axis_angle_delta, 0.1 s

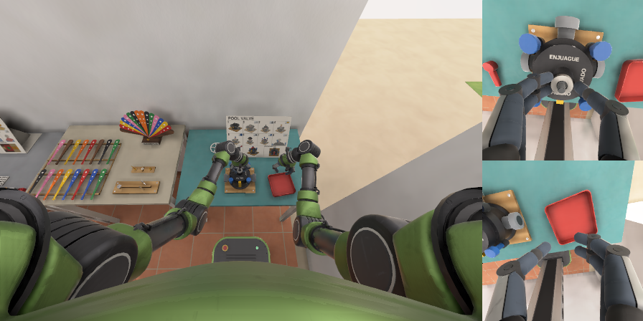R 512 -232 982, 1 0 -100, -8 -100 0, 35, tips 0 -27 146, 12 26 147, -12 26 147. L 540 6 939, 0 2 -100, 1 -100 -2, 32, tips 0 26 145, 12 -23 147, -12 -23 147. Base. Head 0 60. Camera 101 -1 1819, 50 0 -87, 0 -100 0

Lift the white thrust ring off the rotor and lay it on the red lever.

right position: 0.0 0.0 0.0; gripper: 3.6; thumb: 0.0 0.0 0.0; index: 0.0 0.0 0.1; middle: 0.0 0.0 0.1
left position: 0.0 0.0 0.0; gripper: 1.6; thumb: 0.0 -0.4 -0.2; index: 0.0 0.6 -0.1; middle: 0.0 0.5 -0.1
base: 0.0 0.0 0.0
head: -0.1 0.0
